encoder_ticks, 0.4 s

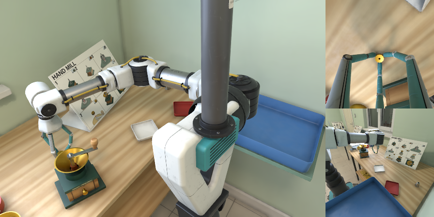R joints 89 2 -91 82 82 -87 -122, 606 146 15, 0 0 -100, -93 -37 -1, 28, tips 0 -21 199, 17 9 199, -18 11 199. Torso joints 255. Base. Camera -174 364 788, 54 -58 -61, -73 -68 0
3065,2074,1008,2976,2982,1057,660,28,0,-21,199,17,9,199,-18,11,199,255,0,0,2048

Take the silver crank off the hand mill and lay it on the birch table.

3077,2077,1007,2982,2994,1055,663,36,0,-25,199,20,11,199,-21,12,199,255,0,0,2048
